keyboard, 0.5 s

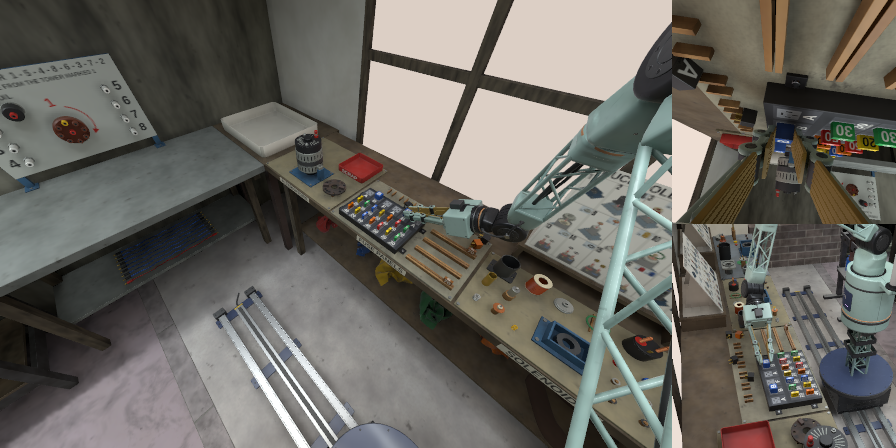R 306 665 660, -60 50 62, -72 0 -70, 26. Base. Camera 710, 0 74 67, 100 0 0

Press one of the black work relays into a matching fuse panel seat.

> r5 z15
